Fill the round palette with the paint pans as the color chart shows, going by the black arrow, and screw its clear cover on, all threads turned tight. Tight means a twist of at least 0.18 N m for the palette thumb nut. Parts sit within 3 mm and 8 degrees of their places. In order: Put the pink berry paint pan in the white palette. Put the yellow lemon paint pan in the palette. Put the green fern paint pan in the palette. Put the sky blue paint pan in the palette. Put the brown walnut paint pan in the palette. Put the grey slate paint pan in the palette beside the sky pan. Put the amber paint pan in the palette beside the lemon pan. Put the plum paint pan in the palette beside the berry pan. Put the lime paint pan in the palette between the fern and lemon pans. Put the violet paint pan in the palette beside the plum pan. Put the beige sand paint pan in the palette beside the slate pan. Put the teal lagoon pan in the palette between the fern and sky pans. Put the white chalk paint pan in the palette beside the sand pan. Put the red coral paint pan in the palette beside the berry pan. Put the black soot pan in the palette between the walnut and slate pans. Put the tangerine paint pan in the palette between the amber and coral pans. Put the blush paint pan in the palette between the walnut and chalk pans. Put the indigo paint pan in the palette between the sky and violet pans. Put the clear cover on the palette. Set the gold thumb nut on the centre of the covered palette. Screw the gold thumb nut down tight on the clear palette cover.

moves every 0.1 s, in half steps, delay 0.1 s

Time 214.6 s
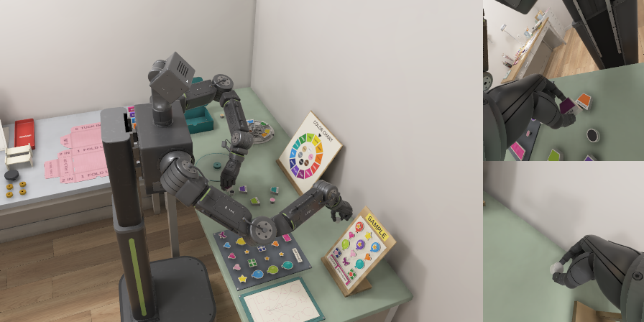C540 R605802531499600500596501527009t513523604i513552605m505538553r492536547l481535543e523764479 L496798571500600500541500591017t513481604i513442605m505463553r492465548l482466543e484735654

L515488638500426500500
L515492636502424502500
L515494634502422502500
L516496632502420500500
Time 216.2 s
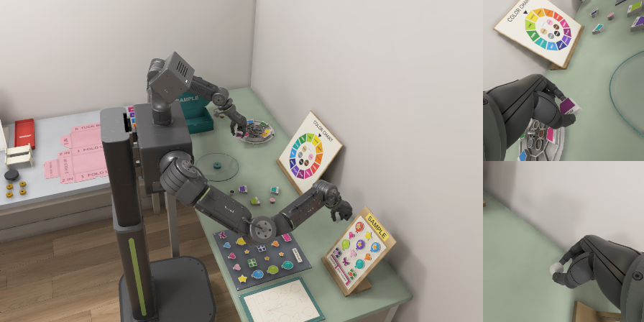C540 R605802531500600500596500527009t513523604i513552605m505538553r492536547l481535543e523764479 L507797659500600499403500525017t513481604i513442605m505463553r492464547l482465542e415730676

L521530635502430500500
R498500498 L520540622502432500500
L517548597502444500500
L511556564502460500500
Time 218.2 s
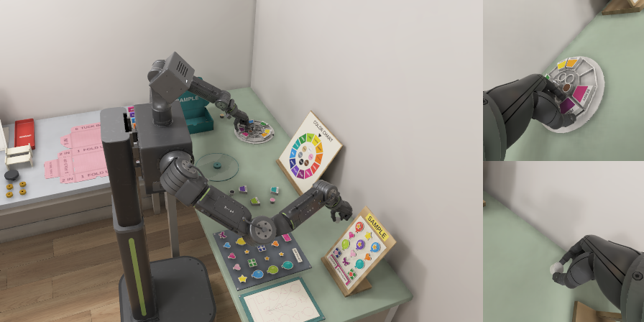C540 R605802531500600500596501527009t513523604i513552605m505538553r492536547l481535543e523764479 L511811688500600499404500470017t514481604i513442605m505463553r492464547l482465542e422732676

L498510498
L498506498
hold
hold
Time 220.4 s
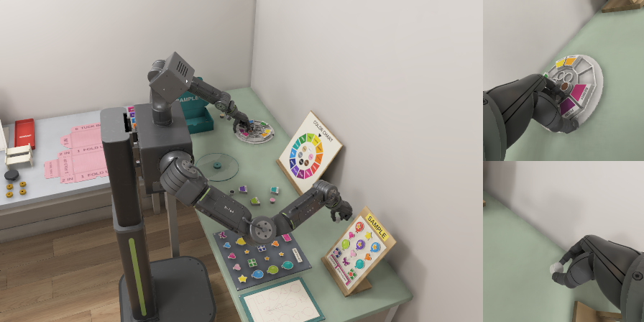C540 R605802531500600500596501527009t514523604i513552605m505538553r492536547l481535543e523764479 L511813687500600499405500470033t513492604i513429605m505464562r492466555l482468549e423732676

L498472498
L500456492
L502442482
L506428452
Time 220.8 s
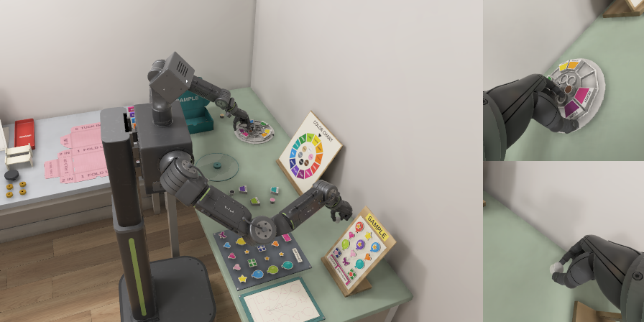C540 R605802531500600500596501527009t514523604i513552605m505538553r492536547l481535543e523764479 L511808687500600499405500470033t513492604i513429605m505464562r492466555l482468549e421732676

L511424418
L514434384500498500500
L518448363
L519462349
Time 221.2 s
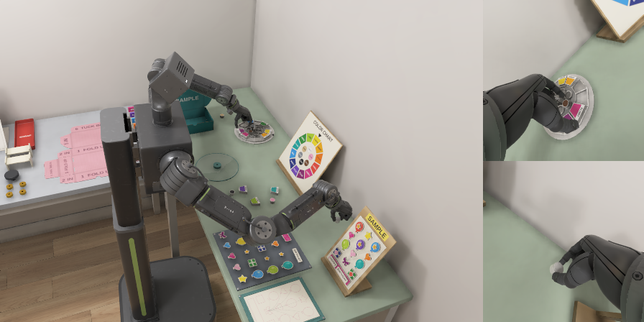C540 R605802531500600500596501527009t514523604i513552605m505538553r492536547l481535543e523764479 L513797674500600499405500470033t513492604i513429605m505464562r492466555l482468550e418730676

Rt500512497 L518474344500498500500e568496506
L516480342e583494505
L514484342
L512488341
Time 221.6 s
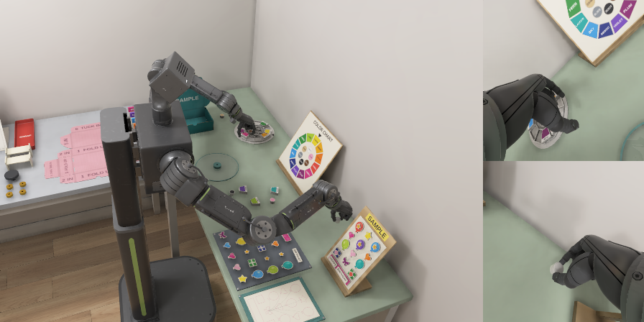C540 R605802531500600500596501527009t513523604i513552605m505538553r492536547l481535543e523764479 L516793649500600500405500468033t513492604i513429605m505464562r492466555l482468550e427730677

L511492339
L509494338500498500500e647504471
L511496339e665488452
Re502498502 L511498339e678462428
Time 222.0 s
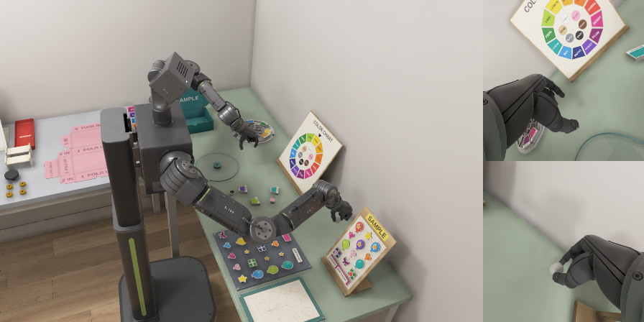C540 R605802531500600500596500527009t513523604i513552605m505538553r492536547l481535543e523764479 L518791623500600500405500468033t513492604i513429605m505464562r492466555l482468550e447730675

L512502341e684438399
L514506342e680424372
L516510344e665418344
L518518344500498500500e645420320
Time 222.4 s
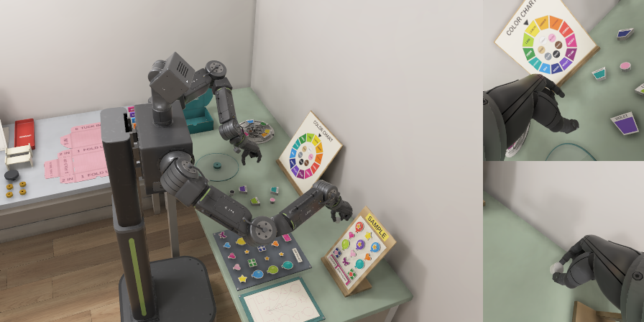C540 R605802531500600500596501527009t513523604i513552605m505538553r492536547l481535543e523764478 L521792597500600500405500467033t513492604i513429605m505464562r492466555l482468550e476723661

L517530348e621430300
L514548360500498500500e594466311
L511564378e569512343
L506570413e545544391
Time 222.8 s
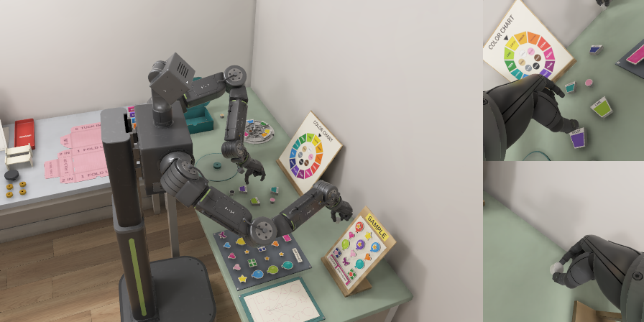C540 R605802530500600500596501527009t513523604i513552605m505538553r492536547l481535543e523765478 L525798573500600501406500466033t513492604i513429605m505464562r492466555l482468550e498711631

L500566449
L498546479
hold
L498508500
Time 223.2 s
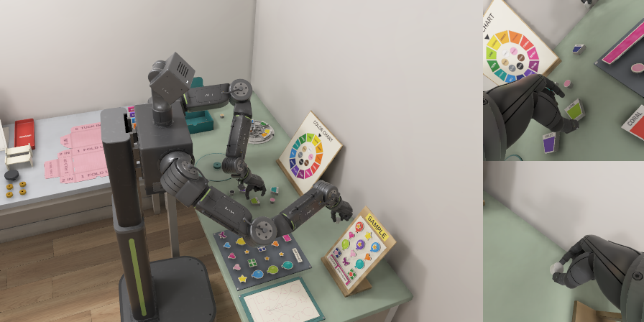C540 R605802531500600500596501527009t513523604i513552605m505538553r492536547l481535543e523764478 L525808564500600501406500466033t513492604i513429605m505464562r492466555l482468550e504718617

hold
hold
hold
L498510502t500495500i500505500
L497520504500498500500
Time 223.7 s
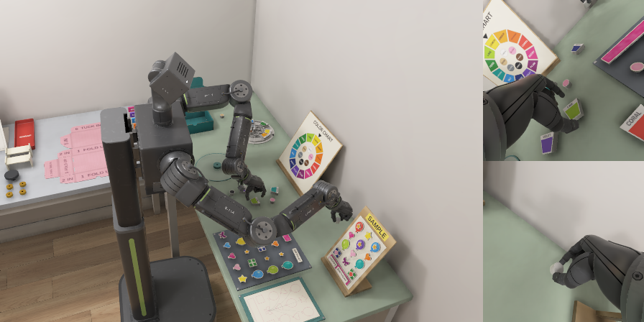C540 R605802530499600500596501527009t513523604i513552605m505538553r492536547l481535543e523764478 L526808564500600500406500466033t513492604i513429605m505464562r492466555l482468550e504719617

L497530504t500495500i500505500
L498530502t500496500i500505500
L498524502t500496500i500505500
L498514502i500505500
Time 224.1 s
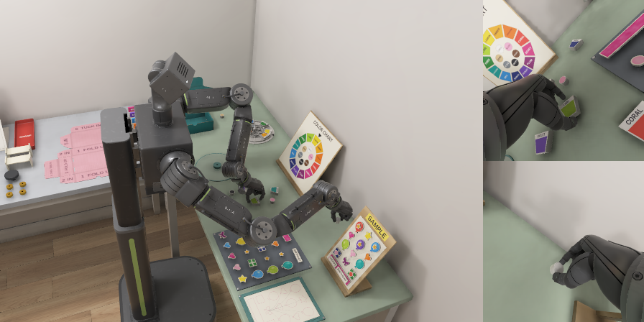C540 R605802530500600500596501527009t513523604i513552605m505538553r492536547l481535543e523764478 L525813565500600500406500465024t513486604i513436605m505464562r492466555l482468550e505723616

L498506502t500496500i500505500
Lt500496500i500505500
Lt499496500i500505500
Lt499499500i500502500
Lt500495499i501506498m500500499r500500499
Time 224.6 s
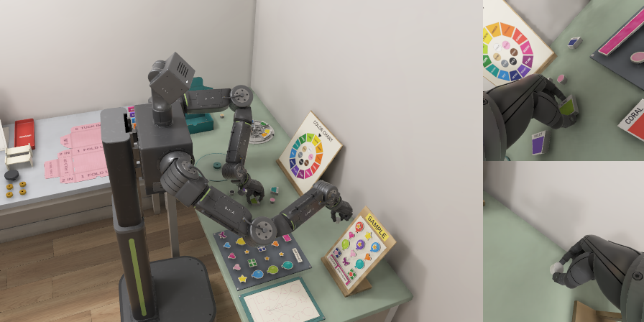C540 R605802531500600500596501527009t513523604i513552605m505538553r492536547l481535543e523764478 L526814565500600500406500465018t513483605i513441606m505464562r492466555l482468550e505724616

Lt501490498i501511497m500500497r500500497l501499498
Lt501488498i501512497
Lt501487497m500500497
L498490502i502512497m500500497r500500498l500500498
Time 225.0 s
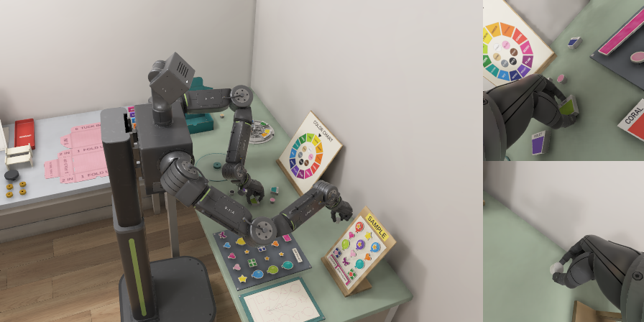C540 R605802530499600500596501527009t513523604i513552605m505538553r492536547l481535543e523764478 L525814565500600500406500465017t513482604i513442605m505464560r492466553l482467548e505724616

L498472502r500500498
L503450517m500500497r500500498l500500498e492454521
Rt502512497 L509430547500502500500
L518426583m500500497r500500498l500499498
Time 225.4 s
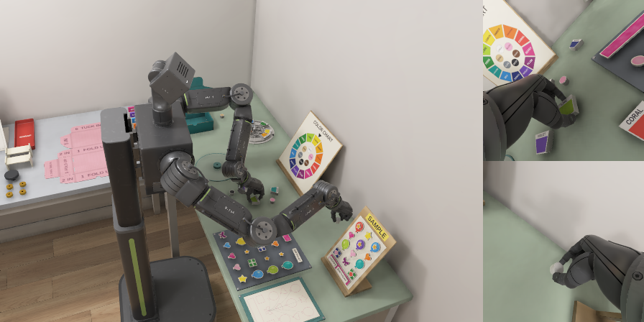C540 R605802530499600500596501527009t513523604i513552605m505538553r492536547l481535543e523764478 L526811565500600500406500466016t513482604i513442605m506464556r492466551l482467546e505722617

L524432613e449432608
L529448637e435438617
L531460647500502500500m500499499r499499498l500499499e423464627
L533472650e410504641
